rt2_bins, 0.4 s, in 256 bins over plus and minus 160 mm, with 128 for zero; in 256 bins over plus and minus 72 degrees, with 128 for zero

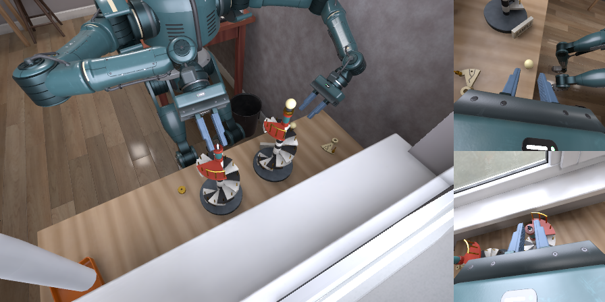R 563 -170 270, 84 -11 -54, -14 -99 -1, 20. L 480 248 68, -4 -71 -71, -100 6 0, 37. Base. Camera 833 -307 677, -49 29 -82, 53 85 -1

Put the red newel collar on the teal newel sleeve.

0 127 129 123 128 128 128 255 128 128 128 128 128 128 169 128 128 128
